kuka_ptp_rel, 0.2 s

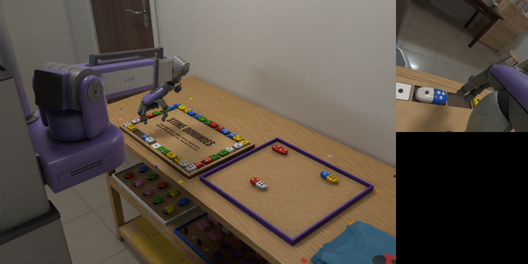R joints -25 75 85 30 -98 -129, 441 271 83, 0 1 -100, -88 47 1, 55, tips 15 13 122, 24 82 123, 7 83 123, -8 30 75, -18 31 66. Torso joints 688. Base. Camera -303 -1089 883, 50 72 -49, 80 -60 -6

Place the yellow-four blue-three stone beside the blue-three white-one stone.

PTP_REL {A1 7.84, A2 -0.42, A3 -14.6, A4 1.73, A5 2.77, A6 4.18}
GRIP(55.5)
SET_ring({ring_x 0.0, ring_y 0.6, ring_z 1.6})
SET_little({little_x -0.2, little_y 0.6, little_z 4.5})
